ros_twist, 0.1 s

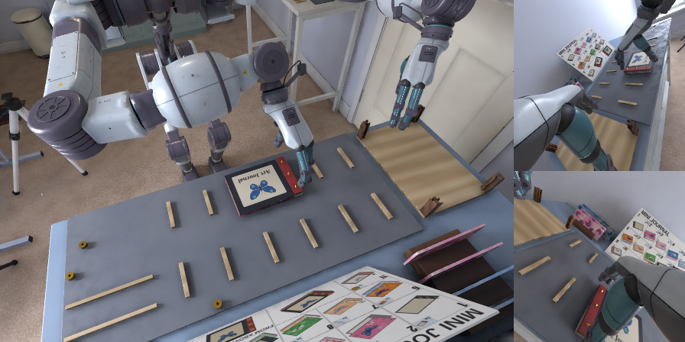R 731 161 875, 0 -5 -100, 100 6 -1, 119, tips 21 -14 152, 33 125 155, 9 130 154. L 733 490 941, -1 0 -100, -72 69 0, 119, tips 22 14 152, 30 -130 154, 6 -130 154. Base. Camera 1129 -100 1449, -56 23 -80, 41 91 -3

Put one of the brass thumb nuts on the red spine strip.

right_twist: {linear: {x: 0.002, y: -0.011, z: 0.010}, angular: {x: 0.00, y: 0.00, z: 0.00}}
right_gripper: {position: 0.117}
right_thumb: {thumb_x: 0.004, thumb_y: 0.056, thumb_z: 0.012}
right_index: {index_x: 0.008, index_y: -0.034, index_z: 0.008}
right_middle: {middle_x: -0.001, middle_y: -0.017, middle_z: 0.000}
left_twist: {linear: {x: 0.000, y: 0.000, z: 0.000}, angular: {x: 0.00, y: 0.00, z: 0.00}}
left_gripper: {position: 0.119}
left_thumb: {thumb_x: 0.000, thumb_y: 0.000, thumb_z: 0.000}
left_index: {index_x: 0.000, index_y: 0.000, index_z: 0.000}
left_middle: {middle_x: 0.000, middle_y: 0.000, middle_z: 0.000}
cmd_vel: {linear: {x: 0.000, y: 0.000}, angular: {z: 0.00}}
